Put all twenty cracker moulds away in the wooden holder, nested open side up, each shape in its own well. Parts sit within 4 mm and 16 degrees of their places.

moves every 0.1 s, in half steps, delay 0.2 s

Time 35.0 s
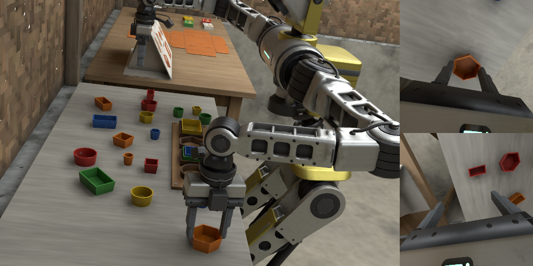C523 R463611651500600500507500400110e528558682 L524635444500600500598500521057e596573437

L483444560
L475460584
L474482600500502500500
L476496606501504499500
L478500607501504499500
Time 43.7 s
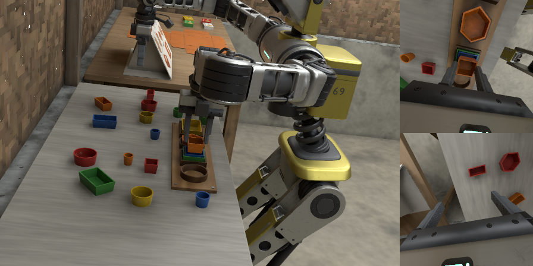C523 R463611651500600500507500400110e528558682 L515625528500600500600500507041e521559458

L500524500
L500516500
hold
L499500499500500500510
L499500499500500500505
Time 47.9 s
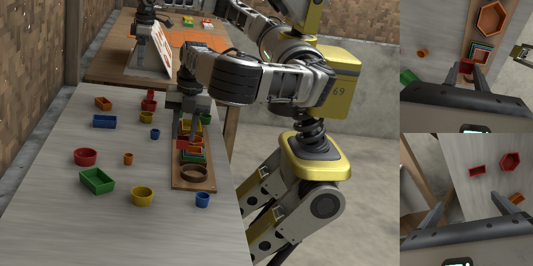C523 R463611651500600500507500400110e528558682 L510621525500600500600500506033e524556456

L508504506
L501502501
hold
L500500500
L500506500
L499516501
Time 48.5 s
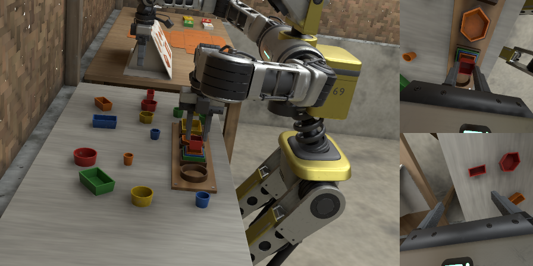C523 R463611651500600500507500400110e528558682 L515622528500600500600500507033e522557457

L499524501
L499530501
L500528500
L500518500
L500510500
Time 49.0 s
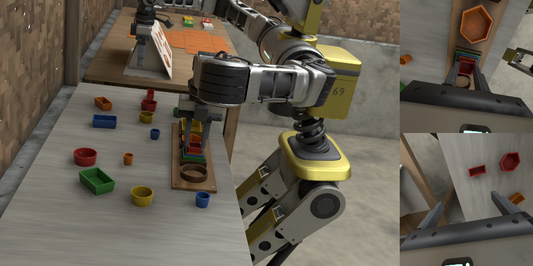C523 R463611651500600500507500400110e528558682 L515628528500600500600500507033e521560458

L500502500
L500500500500500500510
L500500500500500500505
hold
hold
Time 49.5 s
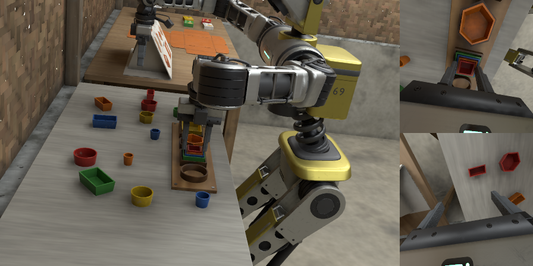C523 R463611651500600500507500400110e528558682 L515629529500600500600500507038e521561458

L499490499
L496474496e507480496
L476468481500494500500e520478481
L447476459500488500500e532492470
L428488442501480499526e538500467
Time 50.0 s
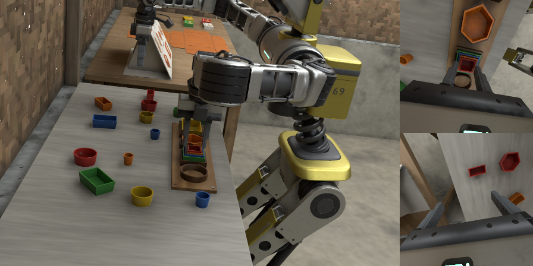C523 R463611651500600500507500400110e528557682 L513625527500600500600500508038e523558456

L421496434500474500500
L421500434500472500500
L420502433500472500500
L418500434499472501500
L418500434499474501500
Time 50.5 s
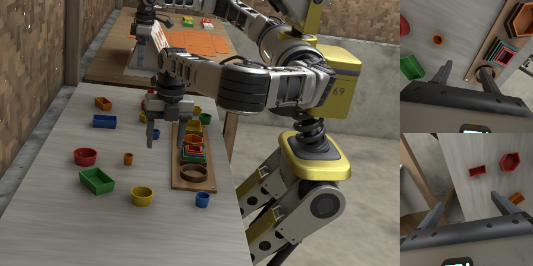C523 R463611651500600500507500400110e528557682 L491624510501600501595499531064e530559450

L419502436499474501500
L419504436499472501500
L422510439499472501500e483500514
L429518443500472500500
L446524458500476500500
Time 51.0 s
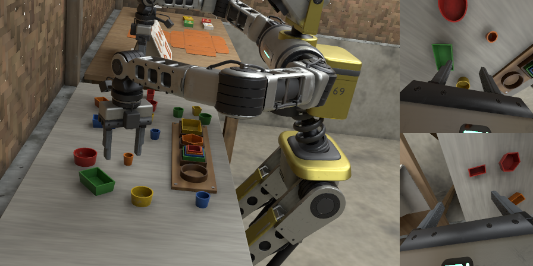C523 R463611651500600500507500400110e528558682 L469625492500600500583499555064e528561451

L469530477499482501500
L486524491499488501500
hold
hold
hold
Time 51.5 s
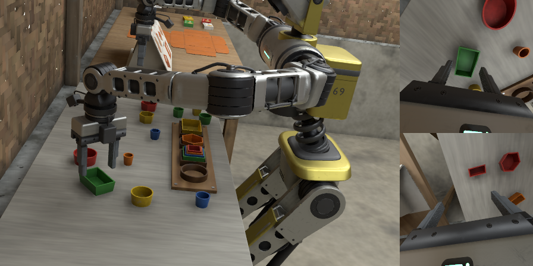C523 R463611651500600500507500400110e528558682 L461630485501600500574499567064e524563454

L500500500
L500502500
L500510500
L500518500
L500520500
L500518500
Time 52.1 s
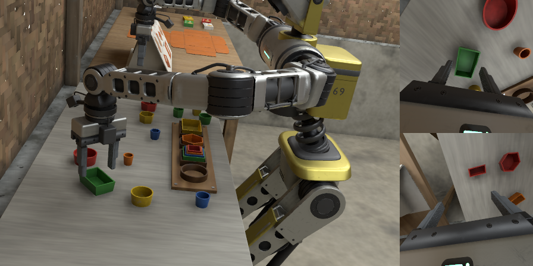C523 R463611651500600500507500400110e528558682 L461632485500600500574500567064e524564454

L500512500
hold
hold
L501500501501500501482
hold
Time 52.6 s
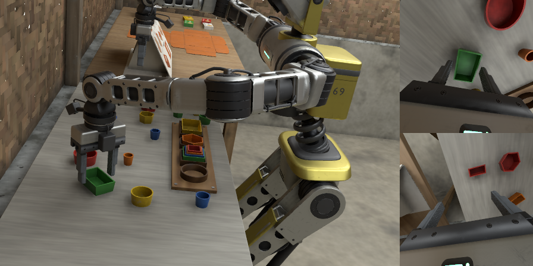C523 R463611651500600500507500400110e528558682 L461635485501600500574500567064e524565454

L500500500
hold
L500498500500500500496
L500480500
L501460504
L514448526
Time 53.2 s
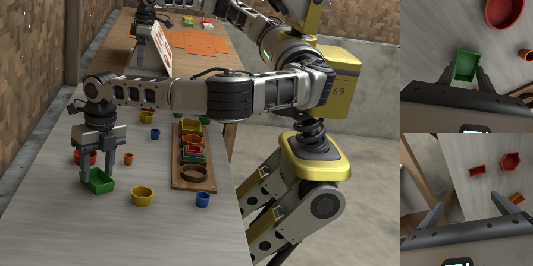C523 R463611651500600500507500400110e528558682 L461634486500600500574500567049e524565454

L529448550
L541462572499506499500
L547482585499514499500
L550496590500518500500e487484515
L552498592500520500500e481484521
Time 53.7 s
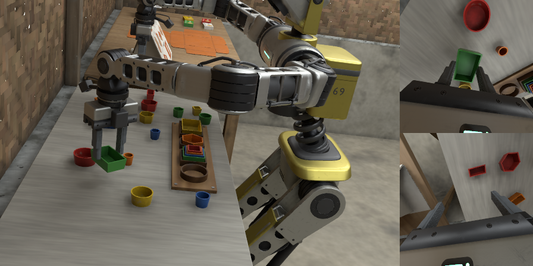C523 R463611651500600500506500400110e528558682 L468623498500600500576500565049e524560455

L553500590501520499500
L552500592501520499500
L550500590500522500500
L550500590500522500500
L550500590501520499500
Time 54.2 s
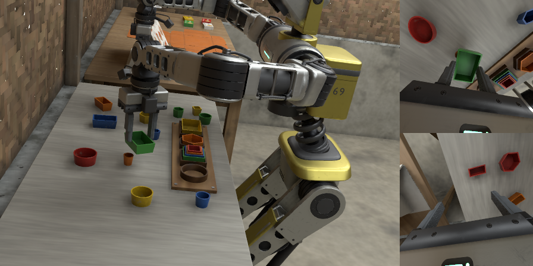C523 R463611651500600500507500400110e528558682 L483622523500600500587500549049e517557463

L552500592501520499500
L552500592500522500500
L552500589500522500500e464492573
L550500590501520499500e468488580
L550500590501520499500e471496583
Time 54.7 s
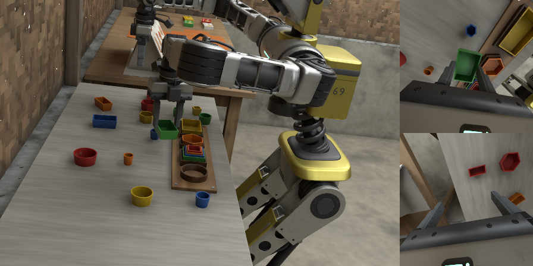C523 R463611651500600500507500400110e528557682 L497623548500600499596500530049e507556480

L547502585500522500500e477500583
L541504575501520501500
L531506556503516500500
L520506536501512499500
L510504516
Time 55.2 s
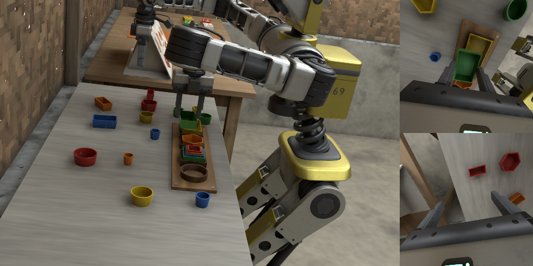C523 R463611651500600500507500400110e528558682 L509623569500600500599500512049e502555499

L503502503500502500500
L500500500
hold
L500502500
L497510500
L499520501
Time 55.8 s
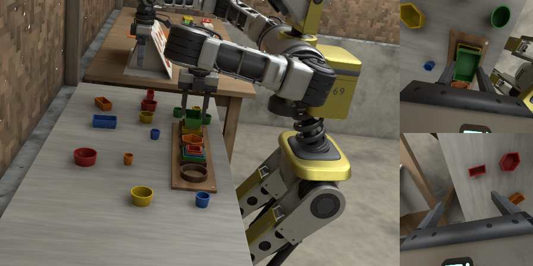C523 R463611651500600500507500400110e528558682 L512624574500600500600500507049e501556504

L499528501
L500532500
L500524500
L500514500
hold
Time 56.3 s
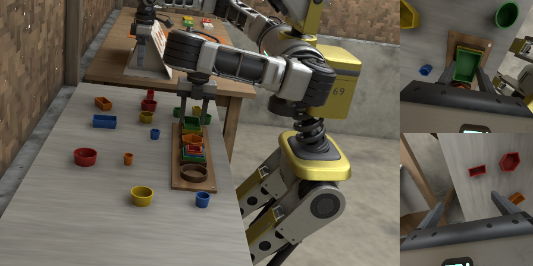C523 R463611651500600500507500400110e528558682 L512631574500600500600500507049e501560505

L499498501500500500510
L500498500500500500505
hold
L499500499
R500502497500502500460 L497496500
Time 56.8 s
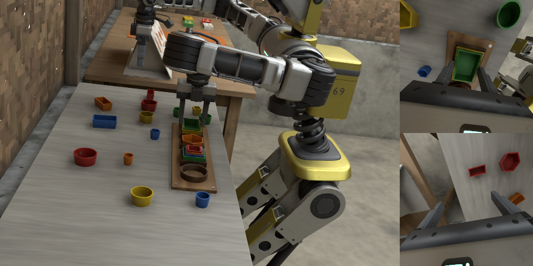C523 R463611651500600500506500400110e528558682 L512631574500600500600500507054e501560505

R505508487500510500460 L500480500
R511514473500520500469 L500460497
R518524455500528500500 L500434486
R524532438500532500500 L499418470
R530532427500534500500 L499428441
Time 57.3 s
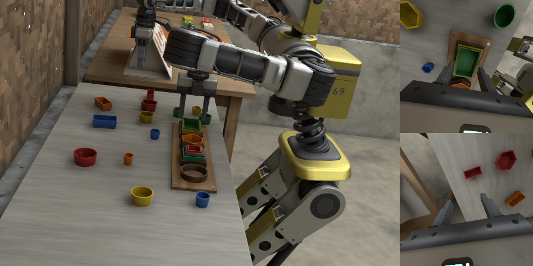C523 R465614645500600500493500400064e527558681 L512622573500600500600500507054e502556502

R532532420500536500500 L499450415500500500540
R530532419499536501500 L500474401500500500540
R530530422499534501500e471496475 L498492397499500499540
R527532433499534499500 L498500394499500499517
R523534445499534499500 L497502392e562508397
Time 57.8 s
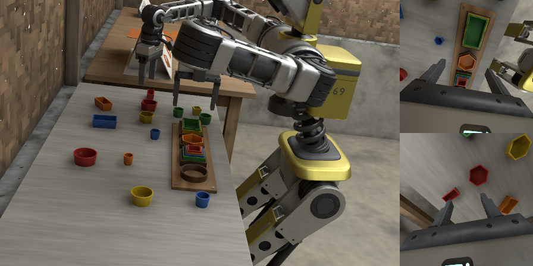C523 R473623624500600500461500408064e521559677 L511610550500600500600500507102e509551478

R514532465500528500500 L498502394
R505526485499520501500 L498500394
R503514494499512501500 L498500394
R501504499500504500500 L498500394
L497500392
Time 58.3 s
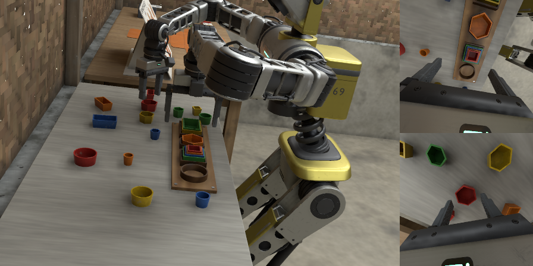C523 R476630616500600500441500419064e517560674 L510611521500600501600500507110e530556451

R499500501 L497500395
L497500401
L498500411
L499500432
L498500458
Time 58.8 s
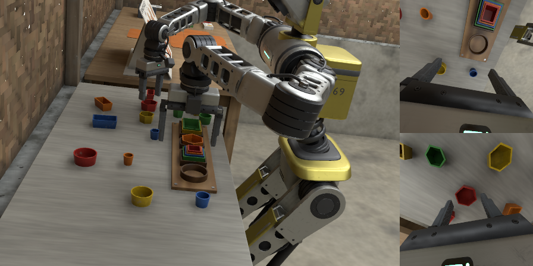C523 R476630616500600500441500419064e517560673 L509611493500600501600500507110e555563437

L499500479
L499500493
hold
hold
hold
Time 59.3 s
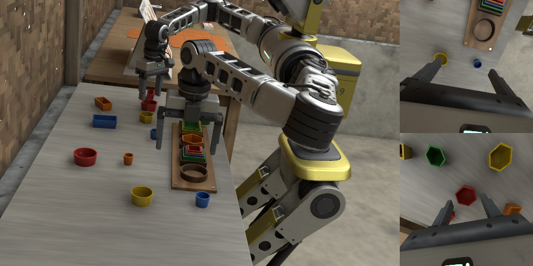C523 R476630616500600500441500419064e517560673 L509611487500600500600500507110e559564436

hold
R501510499
R501520499
R501522501
R501518501
R500510500
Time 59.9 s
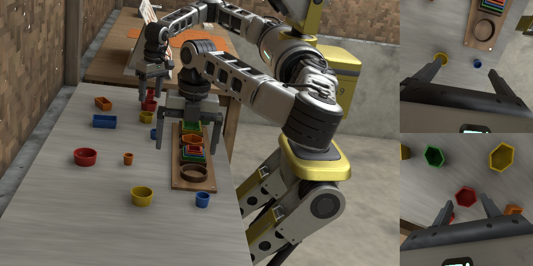C523 R476633616500600500441500419064e516562673 L509611487500600500600500507110e559564436

R499504499
hold
hold
R500500500500500500481
hold
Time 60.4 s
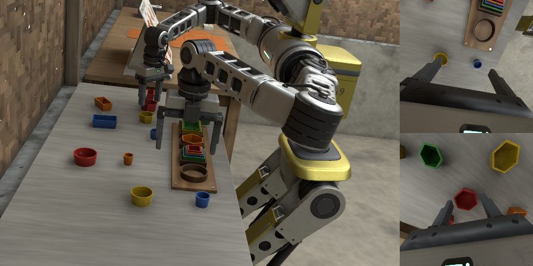C523 R476635616500600500441500419064e516562673 L509611487500600500600500507110e559564436

hold
hold
R501496501
R501482501
R502462496
R512446478
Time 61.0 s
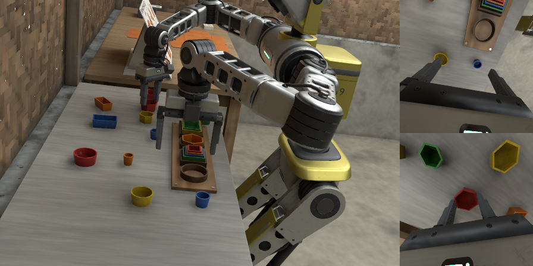C523 R476634616500600500441500419049e517562673 L509611487500600500600500507110e559564436

R527442455
R538458433500498500500
R547480419500496500500e466476455
R550494413499494499500
R552500412499494499500
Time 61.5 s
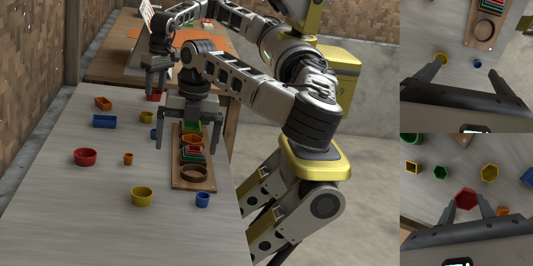C523 R483622604500600500442500419049e512556667 L509611487500600500600500507110e559564436

R553502411499492499500
R553500411500492500500
R552500412500494500500
R552500412499492499500e470488413
R552500412499492499500
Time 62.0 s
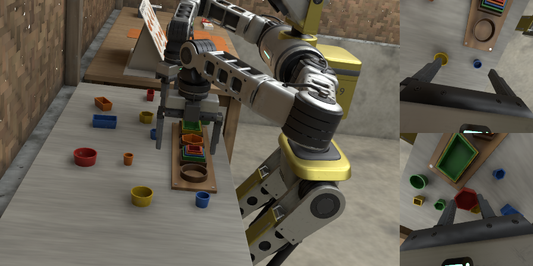C523 R497622579500600501447501415049e500553648 L509611487500600500600500507110e559564436

R549500412499492501500
R547504419499492501500
R543506429499494499500
R531508448499494499500
R518510466
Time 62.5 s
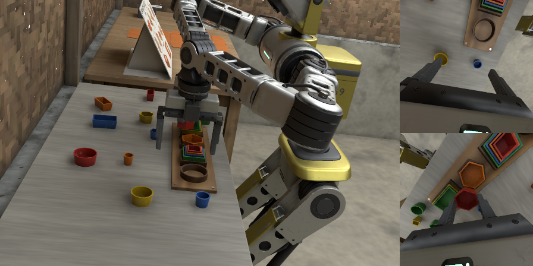C523 R510622556500600500454500411049e495552623 L509611487500600500600500507110e559564436

R507508485
hold
hold
hold
R501510501500498500500
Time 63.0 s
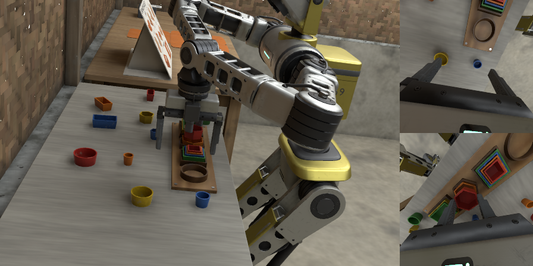C523 R514624549500600500455500410049e495553618 L509611487500600500600500507110e559564436

R501520501500496500500
R501528501
R500530500
R500524500
R500516500
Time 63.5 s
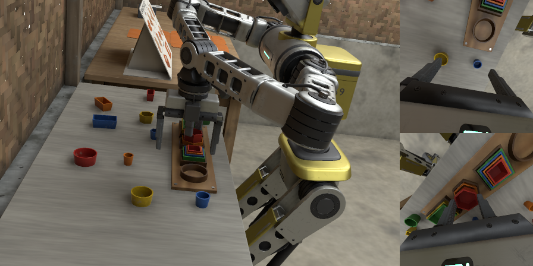C523 R514629550500600500457500410049e494556617 L509611487500600500600500507110e559564436

R500506500
R500502500500500500510
R500500500500500500505 L500500500
R500496500
R499482501
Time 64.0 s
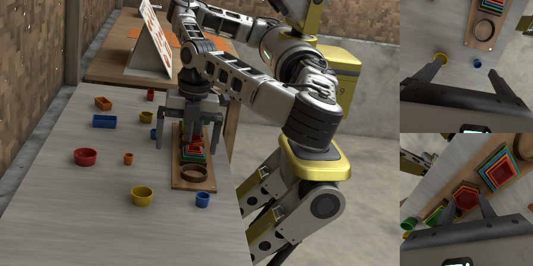C523 R514631550500600500457500410059e494557616 L509611487500600500600500507110e559564436

R493470507
R471472530500502500500
R449482554500506500500e504484568
R436492566500510500503
R432496571500510500500
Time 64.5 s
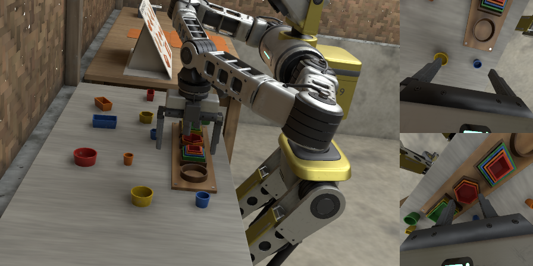C523 R509626554500600500456500410054e495554625 L509611487500600500600500507110e559564436

R432500573500510500500
R433500572500512500500
R432502571500512500500
R432506571501510501500
R439510566503510500500
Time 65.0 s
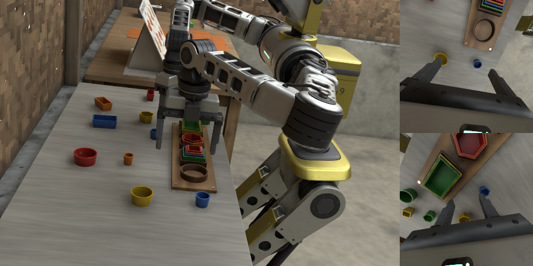C523 R491625574500600499447499415057e499555647 L509611487500600500600500507110e559564436

R448514555500512500500
R464520537500510500500
R481522521
R491514508501502501500
hold
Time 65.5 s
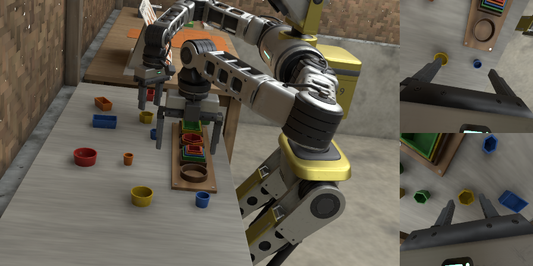C523 R478629589501600500439500421057e503559655 L509611487500600500600500507110e559564436

hold
hold
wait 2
R501498499
hold
hold
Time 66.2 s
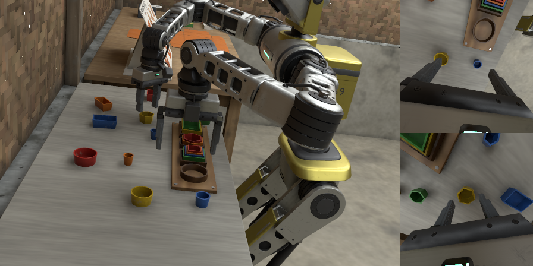C523 R477630590500600500439500421057e503559655 L509611487500600500600500507110e559564436

hold
R501512499e497500494
R501522499e496504493
R500522500
R500518500
R500510500
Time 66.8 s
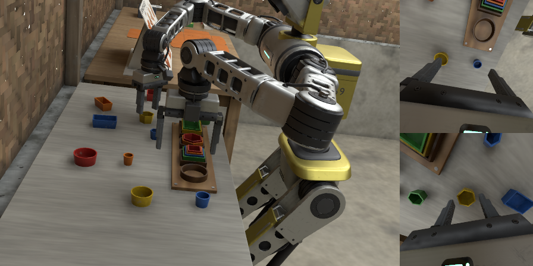C523 R477633589500600500439500421057e502560654 L509611487500600500600500507110e559564436

R500504500
hold
R500500500500500500481
hold
hold
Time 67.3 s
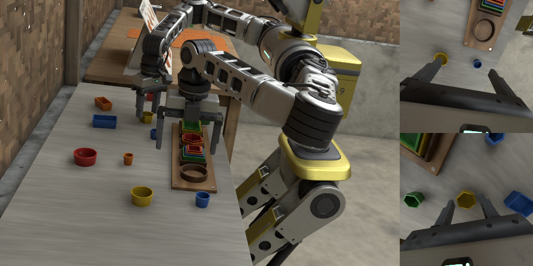C523 R477635589500600500439500421057e502561654 L509611487500600500600500507110e559564436

hold
R500490500
R500472500500500500496
R510452490
R528440474
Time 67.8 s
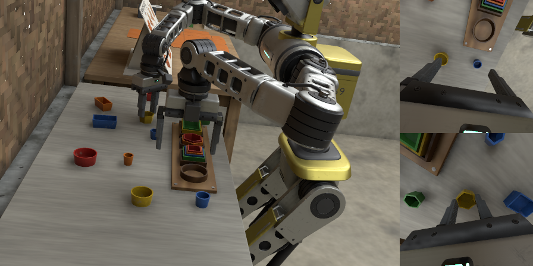C523 R477633589500600500439500421041e502559655 L509611487500600500600500507110e559564436

R544448453500498500500
R560470435500494500500
R568488427500492500500e480480442
R570496425499490499500
R571498424499488499500
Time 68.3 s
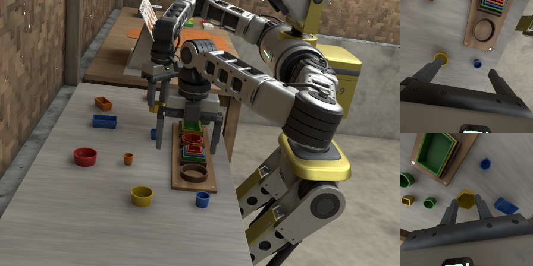C523 R486622579500600500440500420041e501554649 L509611487500600500600500507110e559564436

R571502424499486499500
R568502429500486500500
R564502434500488500500
R551504446500490500500
R535508461499492499500
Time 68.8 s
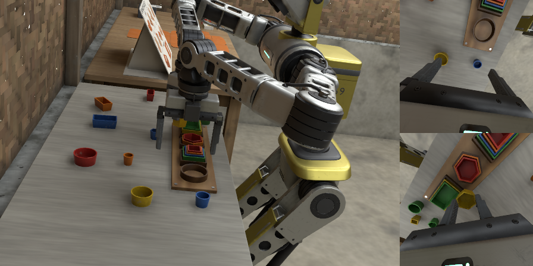C523 R507621557500600500451500413041e495551624 L509611487500600500600500507110e559564436

R519506479499494499500
R507504493
hold
R500500500
hold
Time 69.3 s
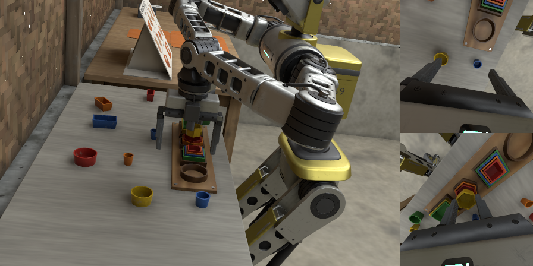C523 R514623549500600500456500410041e495552617 L509611487500600500600500507110e559564436

R500506500
R501516501
R501526501e500504494
R500530500e499510493
R500526500e497514497
R500520500e499510496
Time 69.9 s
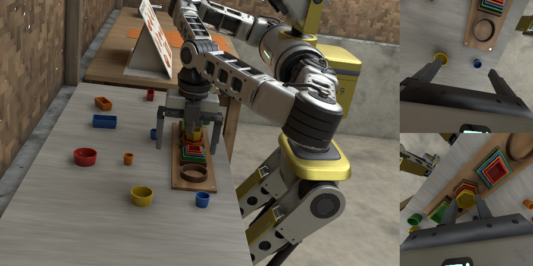C523 R514627550500600500456500410041e494554616 L509611487500600500600500507110e559564436

R500510500
hold
R500498500500500500510
R500498500500500500505
hold
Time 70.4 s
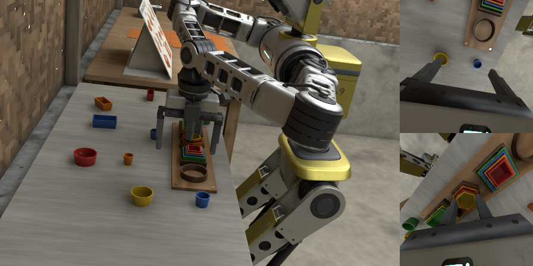C523 R514630549500600500456500410041e494555616 L509611487500600500600500507110e559564436

hold
R500492500
R500478500
R481472507500506500500
R449476516500516500500
